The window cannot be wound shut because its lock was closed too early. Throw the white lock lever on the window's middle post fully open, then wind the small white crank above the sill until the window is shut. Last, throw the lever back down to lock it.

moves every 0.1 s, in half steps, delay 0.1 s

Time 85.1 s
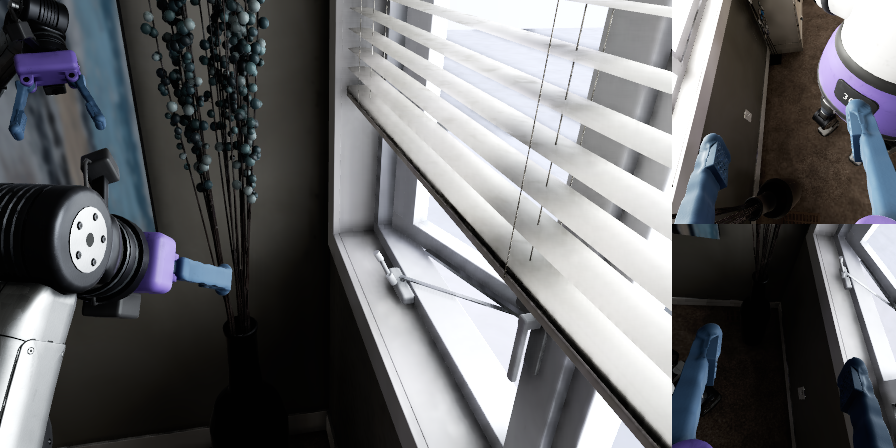C528 R460575364508565576600497493100e449598268 L397562443532567433409503459100e317574494

hold
R500504500 L500504500
R500514500e500514500 L500514500e500514500
R500526500e503528501 L500526500e500528500
R500536500e503538501 L500538500e500538500
R500546500e495544498 L500546500e498544501
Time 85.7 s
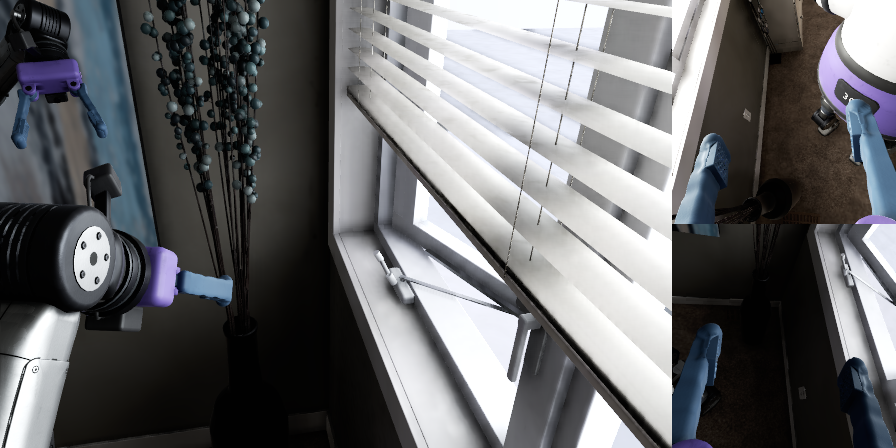C528 R460579364508565576600497493100e449601268 L397567443532567433409503459100e317577494

R500550500e491546496 L500550500e498548501
R500548500e495544498 L500548500e498546501
R500544500e500542500 L500544500e500542500
R500544500e500544500 L500542500e500542500
R500542500e500542500 L500542500e500542500
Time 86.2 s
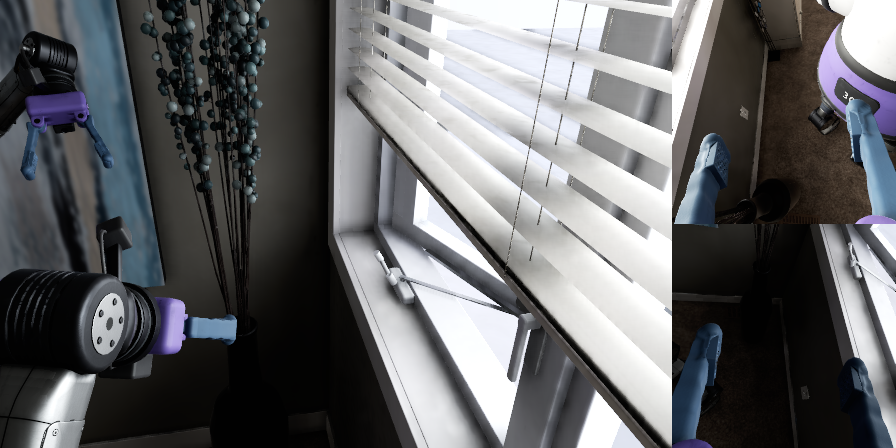C528 R460592364508565576600497493100e448613267 L397580443532567433409503459100e316589495

R500540500e500540500 L500540500e500540500
R500540500e500540500 L500540500e500540500
R500538500e503538501 L500538500e502538499
R500540500e503540501 L500540500e502540499
R500542500e501544502 L500542500e502544499
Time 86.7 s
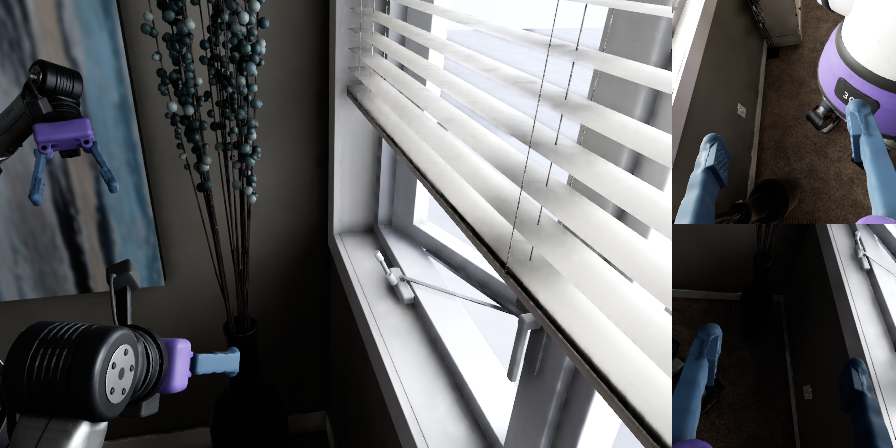C528 R460604364508565576600497493100e448625267 L397591443532567433409503459100e316601495

R500536500e501538502 L500536500e502538499
R500532500e502532499 L500532500e500532500
R500524500e511528503 L500524500e504528498
R500512500e511518503 L500512500
hold
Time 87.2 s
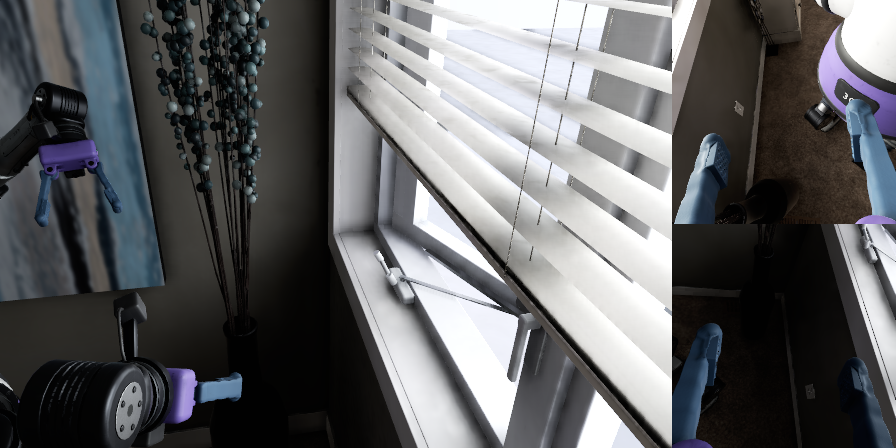C528 R460612364508565576600497493100e449635268 L397600443532567433409503459100e317611494

hold
hold
L501502502
R502502499500500500494
R518502499502504499500
